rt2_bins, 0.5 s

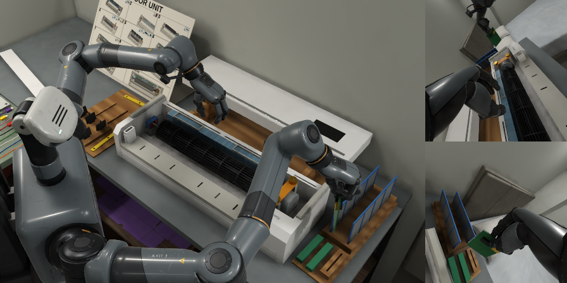R 725 -198 267, 6 -10 -99, 88 -47 10, 0, tips 17 38 123, 24 53 125, 6 53 124, -13 42 57. L 514 209 255, 3 0 -100, -66 75 -2, 35, tips 17 -21 124, 26 -73 125, 6 -73 124, -13 -41 66. Base. Camera 172 -793 1165, 24 68 -69, 94 -33 0

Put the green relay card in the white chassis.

0 132 181 139 129 133 197 255 128 128 128 128 128 128 128 128 128 128 128 128 128 128 128 128 128 128 160 128 128 128 128 128 128 128 128 128 128 128 128 128 128 128
